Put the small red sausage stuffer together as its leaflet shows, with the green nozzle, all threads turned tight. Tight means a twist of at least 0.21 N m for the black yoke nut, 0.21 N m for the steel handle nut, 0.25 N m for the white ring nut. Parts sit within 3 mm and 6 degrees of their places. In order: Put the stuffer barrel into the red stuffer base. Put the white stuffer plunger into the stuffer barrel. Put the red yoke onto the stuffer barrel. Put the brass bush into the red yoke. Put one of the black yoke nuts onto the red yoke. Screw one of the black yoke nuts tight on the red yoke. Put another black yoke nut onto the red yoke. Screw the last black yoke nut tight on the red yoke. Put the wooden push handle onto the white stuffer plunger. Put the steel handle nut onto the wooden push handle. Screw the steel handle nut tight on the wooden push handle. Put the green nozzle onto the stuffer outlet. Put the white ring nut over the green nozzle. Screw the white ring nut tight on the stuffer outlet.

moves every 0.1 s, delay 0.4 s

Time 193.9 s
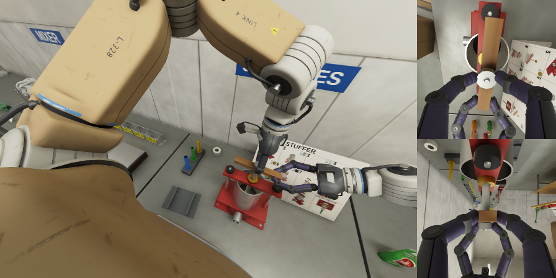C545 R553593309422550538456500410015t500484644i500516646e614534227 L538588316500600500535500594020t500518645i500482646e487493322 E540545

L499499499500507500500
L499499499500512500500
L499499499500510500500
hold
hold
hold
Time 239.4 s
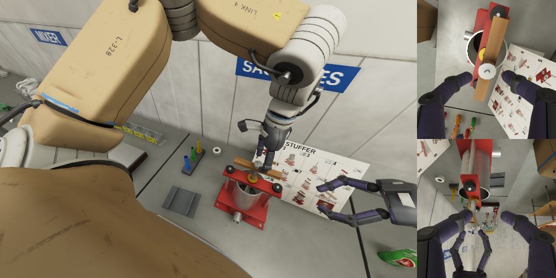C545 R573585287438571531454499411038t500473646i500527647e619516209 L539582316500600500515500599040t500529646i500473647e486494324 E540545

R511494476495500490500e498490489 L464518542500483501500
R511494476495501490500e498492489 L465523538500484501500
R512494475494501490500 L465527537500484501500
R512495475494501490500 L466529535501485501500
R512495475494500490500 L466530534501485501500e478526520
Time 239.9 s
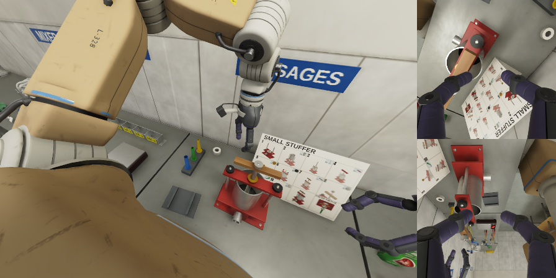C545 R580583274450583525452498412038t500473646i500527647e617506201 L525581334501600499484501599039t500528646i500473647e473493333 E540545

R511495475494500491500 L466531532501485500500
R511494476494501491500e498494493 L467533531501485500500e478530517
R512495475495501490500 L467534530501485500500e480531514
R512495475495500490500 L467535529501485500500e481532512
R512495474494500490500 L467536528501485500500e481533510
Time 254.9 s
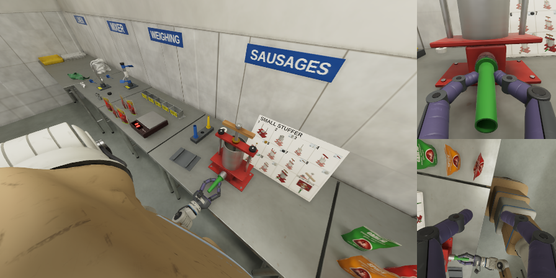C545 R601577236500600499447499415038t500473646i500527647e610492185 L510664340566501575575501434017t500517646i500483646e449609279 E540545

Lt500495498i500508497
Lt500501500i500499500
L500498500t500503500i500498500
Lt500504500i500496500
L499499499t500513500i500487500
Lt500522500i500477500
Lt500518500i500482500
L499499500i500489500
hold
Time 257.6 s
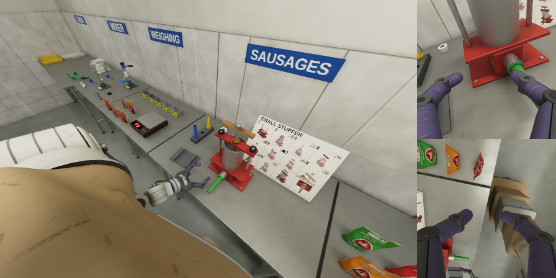C545 R601578236500600499447499415038t500473646i500527647e611492184 L491647347572535559554523419066t500542646i500459646e404587310 E540545

L448493522496509527500
L449493521496509527500
L447492521496508528500
L448492520497507527500
L449491519497507527500
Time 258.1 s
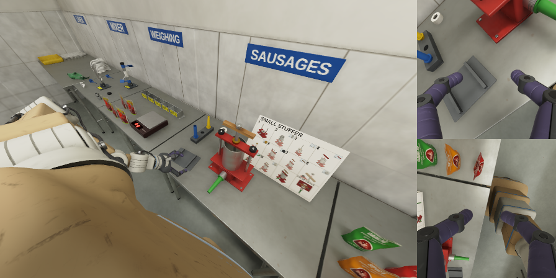C545 R601577236500600499447499415038t500473646i500527647e611492184 L465645359557570544525537410066t500542646i500459646e394552328 E540545

L447490519496507527500
L448489519496507527500
L448489519496507528500
L450489518496507528500
L450488518496506528500
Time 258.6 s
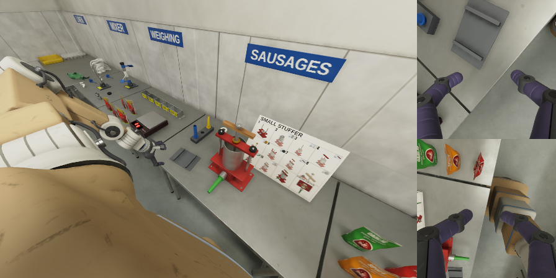C545 R601577236500600499447499415038t500473646i500527647e611492184 L437643370523591534494537407066t500542646i500459646e395531331 E540545

L450486517496506528500
L452486516495505528500
L456487513495505526500
L464490510496504521500
L472492506497503516500
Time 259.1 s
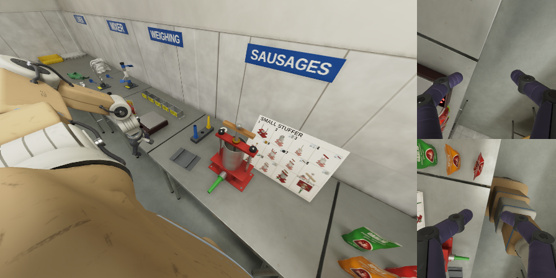C545 R601577236500600499447499415038t500473646i500527647e611492184 L410637380482594528468522408066t500542646i500459646e396531332 E540545

L482495503498502511500
L492497500
hold
hold
hold
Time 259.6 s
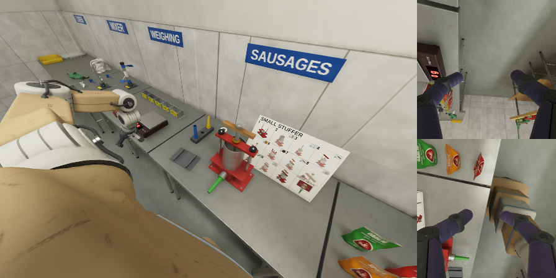C545 R601577236500600499447499415038t500473646i500527647e611492184 L390631387451584525456502410066t500542646i500459646e397543333 E540545

hold
hold
hold
L501498498
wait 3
B500501498
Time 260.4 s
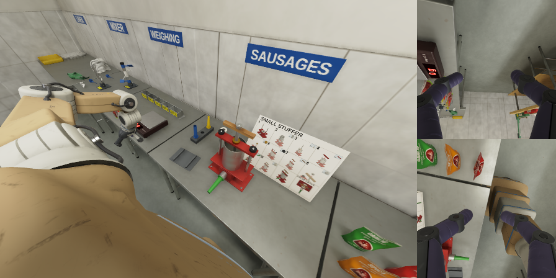C545 R601577236500600499447499415038t500473646i500527647e611492184 L389631387449582525456500410066t500542646i500459646e398545333 E540545

B501503492
B503506481
B505509469
B506513457
B508516446
B509519437
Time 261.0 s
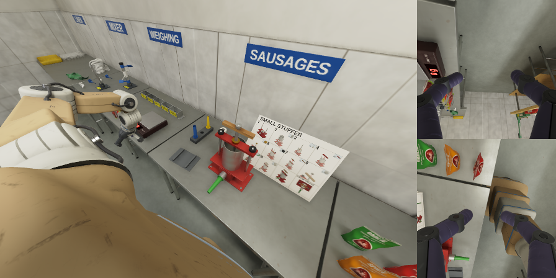C545 R601577236500600499447499415038t500473646i500527647e611492184 L389631387449582525456500410066t500542646i500459646e398545333 E540545

B511521430
B512523424
B512524419
B512525418
B513526416
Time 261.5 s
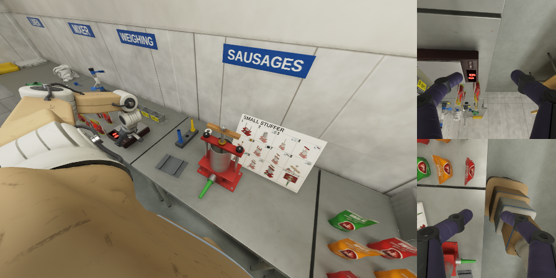C545 R601577236500600499447499415038t500473646i500527647e611492184 L389631387449582525456500410066t500542646i500459646e398545333 E540545

B513525418
B513523421
B512522426
B510521432
B508518442
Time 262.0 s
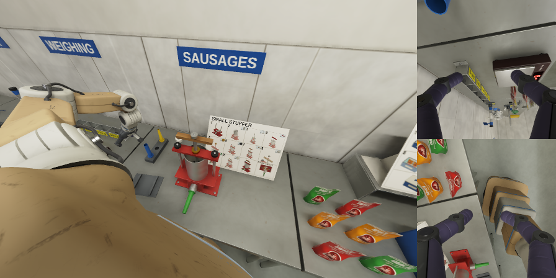C545 R601577236500600499447499415038t500473646i500527647e611492184 L389631387449582525456500410066t500542646i500459646e398545333 E540545

B507515451
B506511462
B504508474
B502504486
hold
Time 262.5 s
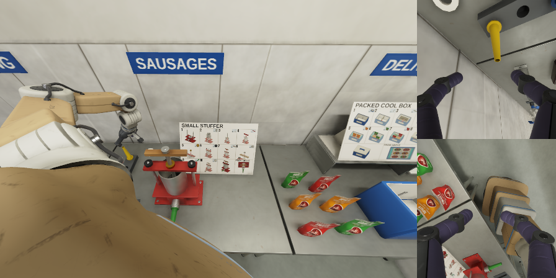C545 R601577235500600499447499415038t500473646i500527647e611492183 L389631387449582525456500410066t500542646i500459646e398545332 E540545

hold
hold
hold
hold
hold
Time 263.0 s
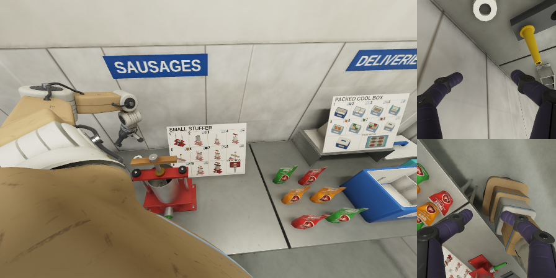C545 R601577235500600499447499415038t500473646i500527647e611492183 L389631386449582525456500410066t500542646i500459646e398545332 E540545

hold
L500500498
L500510498
L500524498
L500539498
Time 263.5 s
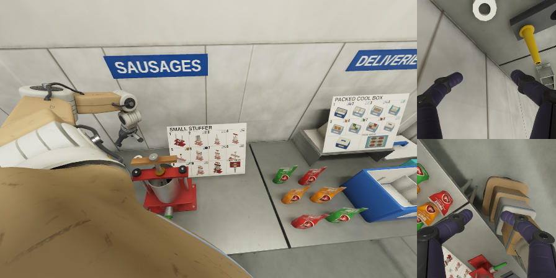C545 R601577236500600499447499415038t500473646i500527647e611492184 L389631387449582525456500410066t500542646i500459646e398545333 E540545

L501549498
L501549498
L501542499501500501500
L500532499
L500523499
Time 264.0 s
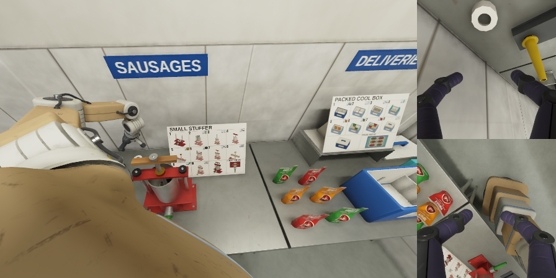C545 R601577236500600499447499415038t500473646i500527647e611492184 L389644387449582525456500410066t500542646i500459646e399552333 E540545

L500510498
L501503498
hold
hold
L500503498501504500500
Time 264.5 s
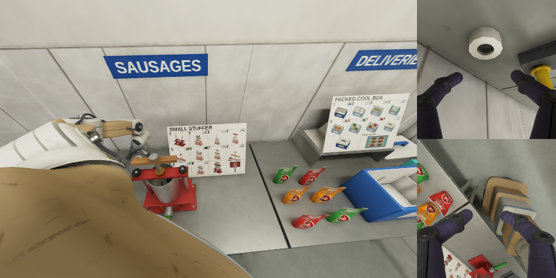C545 R601577236500600499447499415038t500473646i500527647e611492184 L389662387448582525456499410066t500542646i500459646e405567331 E540545

L500509497501509500500
L500518497500513500500
L500524497500514500500
L501524497500510499500
L501517498
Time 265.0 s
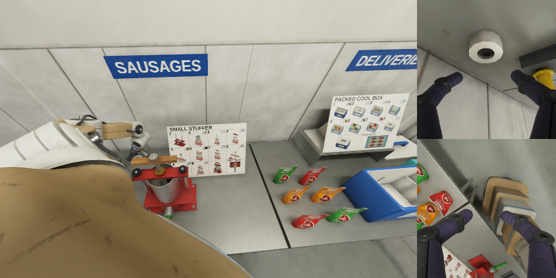C545 R601577236500600499447499415038t500473646i500527647e611492184 L389664387449582527453500412066t500542646i500459646e405568330 E540545

L501509499
hold
hold
hold
hold
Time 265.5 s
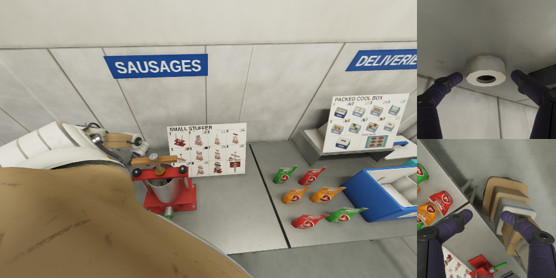C545 R601577236500600499447499415038t500473646i500527647e611492184 L389674387454582534440500420066t500542646i500459646e406573328 E540545

hold
Lt500488500i500512500
L500498498
L499498498t500499500i500502500
Lt500496499i500508499
Lt500490498i500516497
Lt500485497i500521495
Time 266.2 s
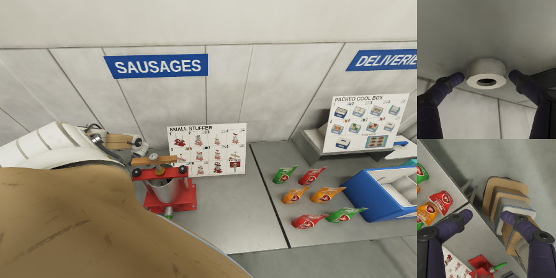C545 R601577236500600499447499415038t500473646i500527647e611492184 L389675387454582534440500420054t500535646i500465646e406573328 E540545

Li500519495
Lt500485497i500520495
hold
Li500521495
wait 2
L500487499
L500475499
L500462499
L500454499
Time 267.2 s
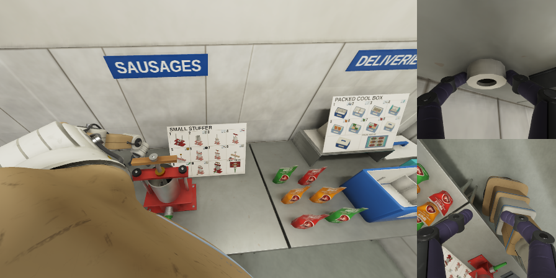C545 R601577236500600499447499415038t500473646i500527647e611492184 L389675386454582534440500420048t500533646i500468646e406573328 E540545

L500450499
L500448499
L499449499
L499450499
L499453498
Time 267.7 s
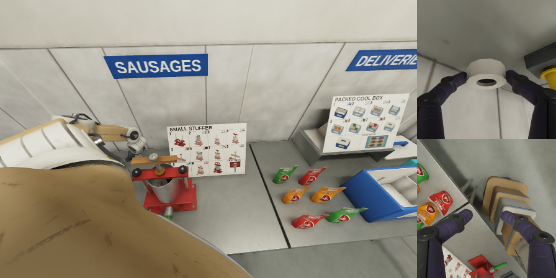C545 R601577236500600499447499415038t500473646i500527647e611492184 L389662386455582535440500420048t500533646i500468646e400563329 E540545

L500459498
L500468498
L500477498
L500487498
hold
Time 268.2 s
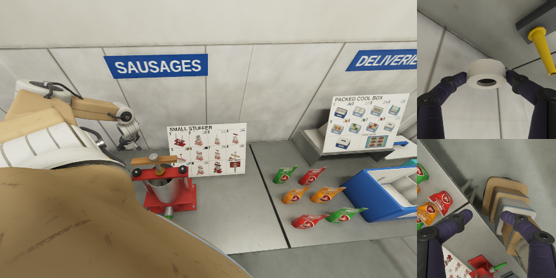C545 R601577236500600499447499415038t500473646i500527647e611492184 L389638386455582535440501420048t500532646i500468646e396540332 E540545

hold
hold
B500499502
B499496510
B498491522
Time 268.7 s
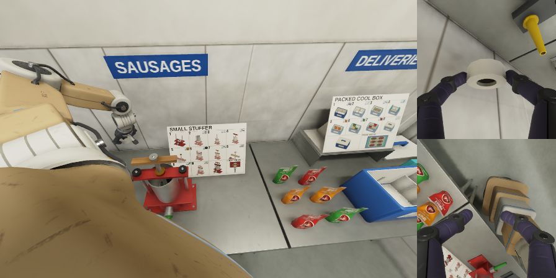C545 R601577236500600499447499415038t500473646i500527647e611492184 L389628386454582535440500420048t500532646i500468646e396532332 E540545

B497485534
B497480545
B497476555
B496473564
B495470571
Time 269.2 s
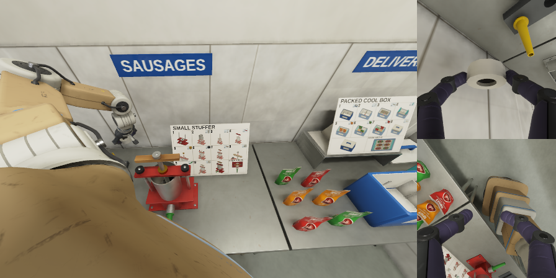C545 R602577235500600499447499415038t500473646i500527647e610492182 L390629386454582534440500420048t500532646i500468646e397532333 E540545

B495467576
B495465580
B495464583
L500498499 B495464584
B496464583
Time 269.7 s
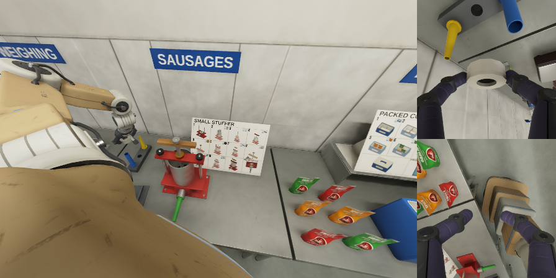C545 R602577235500600499447499415038t500473646i500527647e609492182 L390628386455582534440500420048t500532646i500468646e398532336 E540545

B496466578
B495468574
B495471566
B496475557
B497479549
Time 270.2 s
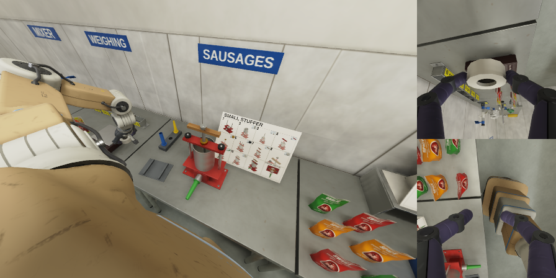C545 R602577236500600499447499415038t500473646i500527647e608492182 L389628387455582535440500420048t500532646i500468646e398532337 E540545

B498484538
B498489526
B499494514
hold
hold
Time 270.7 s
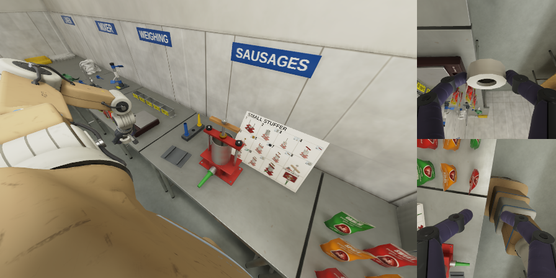C545 R601577236500600499447499415038t500473646i500527647e609492184 L389628387455582535440500420048t500532646i500468646e397532335 E540545

hold
L500498498
hold
hold
hold
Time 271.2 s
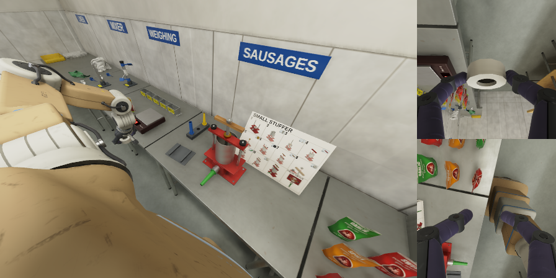C545 R601577236500600499447499415038t500473646i500527647e611492184 L389628386454582534440500420048t500532646i500468646e396532332 E540545

hold
L509502493500497495500
L519506486501494489500
L529510480502491483500
L537513475503488479500
L540514473503487477500
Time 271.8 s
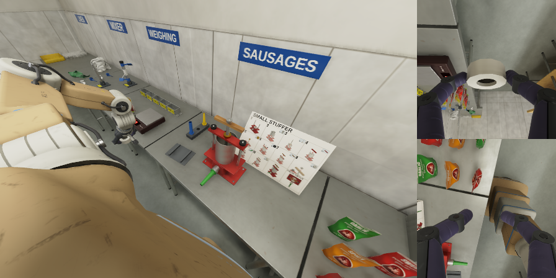C545 R601577236500600499447499415038t500473646i500527647e611492184 L389628386454582534440500420048t500532646i500468646e396532332 E540545

L541515473502486476500
L542516473502486476500
L543516473502486476500
L543515472502486476500
L542515473502486476500
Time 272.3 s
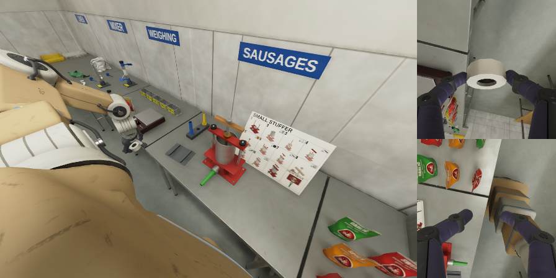C545 R601577236500600499447499415038t500473646i500527647e611492184 L405635377474591532457518412048t500532646i500468646e396528332 E540545

L542515473502486476500
L543516473501485476500
L542515474501485477500
L543516474502485477500
L543515473502485477500
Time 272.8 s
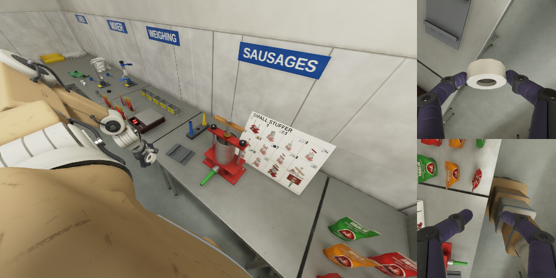C545 R601577236500600499447499415038t500473646i500527647e611492184 L427643364505595532491532406048t500532646i500468646e395529331 E540545

L543515473502485477500
L543515474502485477500
L543516473502484477500
L543515473502484478500
L542515474502484479500
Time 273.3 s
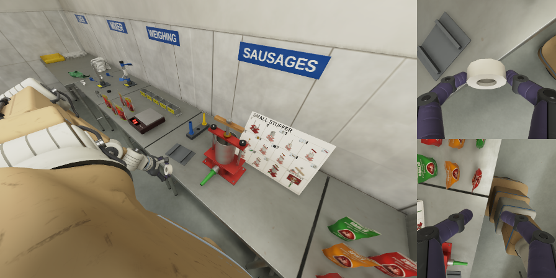C545 R601577236500600499447499415038t500473646i500527647e611492184 L449652351532587538528529409048t500532646i500468646e394544329 E540545

L539513476502485481500
L536511477502486483500
L527508482502489487500
L519505487502492490500
L509502493
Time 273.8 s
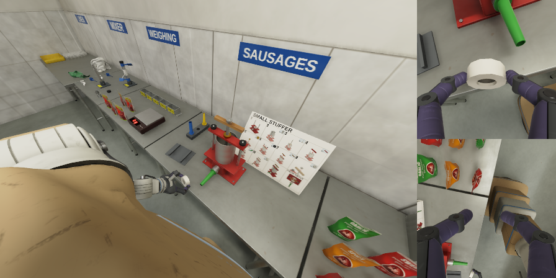C545 R601577236500600499447499415038t500473646i500527647e611492184 L471660338551570551561513422048t500532646i500468646e397574317 E540545

L503500497
hold
hold
hold
hold
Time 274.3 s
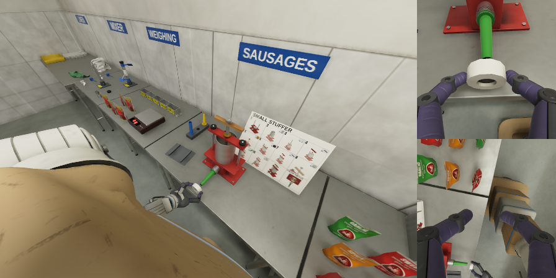C545 R601578236500600499447499415038t500473646i500527647e610492185 L484663331555557561575500433048t500532646i500468646e404591302 E540545

L499499500
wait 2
L499499499
hold
L500499500
L505499506499500499500
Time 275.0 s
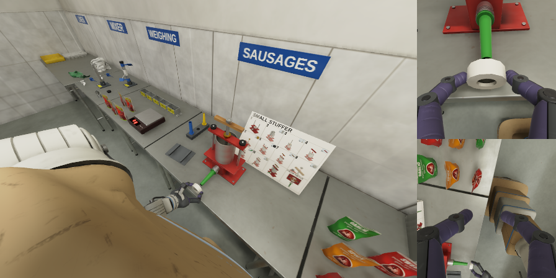C545 R601578236500600499447499415038t500473646i500527647e611492184 L484663331555557561574500433048t500532646i500468646e404591302 E540545

L510499512498500498500
L514499519494500494500
L517498522490500489500
L518498524487500486500
L518498524487500485500e505490524
L516498522488501487500
L514498518489501488500
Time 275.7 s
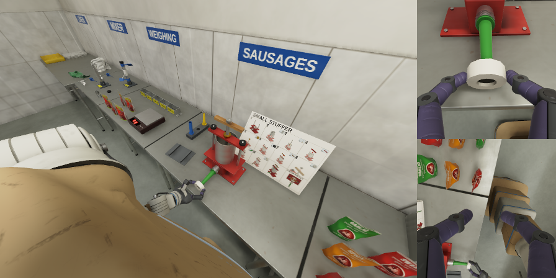C545 R601578236500600499447499415038t500473646i500527647e611492185 L488664336557557559574495433048t500532646i500468646e406591305 E540545

L511498513492501491500
L508498509495500494500
L504498505497500497500
hold
hold
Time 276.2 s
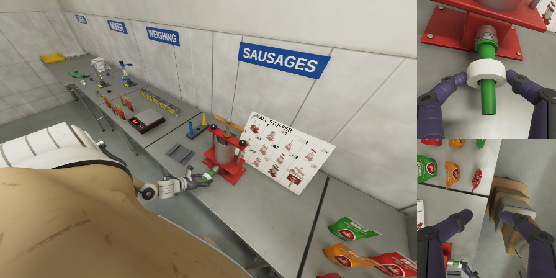C545 R601578236500600499447499415038t500473646i500527647e611492184 L497663347570554547570465438048t500532646i500468646e408587315 E540545

hold
L506498506
L512498511
L510498510
L503499503
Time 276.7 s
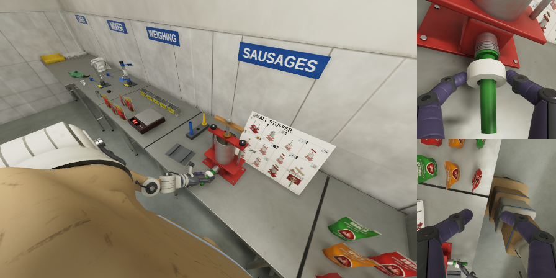C545 R601578236500600499447499415038t500473646i500527647e611492184 L499663349573552544567457440048t500532646i500468646e409587316 E540545

hold
hold
hold
L501499501
L503499503
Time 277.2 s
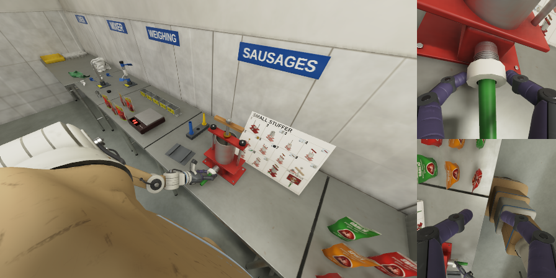C545 R601578236500600499447499415038t500473646i500527647e610492184 L503663353573552544567457440048t500532646i500468646e411588317 E540545

L504498504
L503498503
L502498502
hold
hold
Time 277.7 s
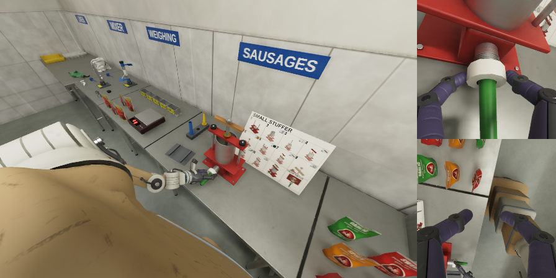C545 R601578236500600499447499415038t500473646i500527647e611492184 L503663354573552544567457440048t500532646i500468646e412588318 E540545

L500499499
hold
hold
hold
hold
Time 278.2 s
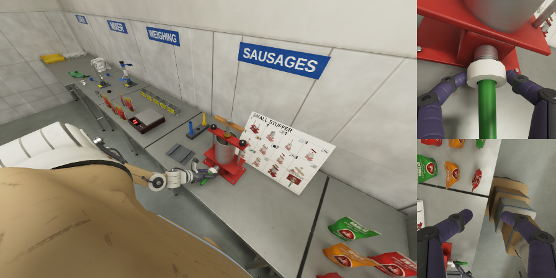C545 R601578236500600499447499415038t500473646i500527647e611492184 L504663354573552544567457440048t500533646i500468646e413588318 E540545

hold
L500498499505500505500
L501498499510500510500
L501498499512500513500
L501498499512499513500
L501498499511499513500
L501498499511500513500
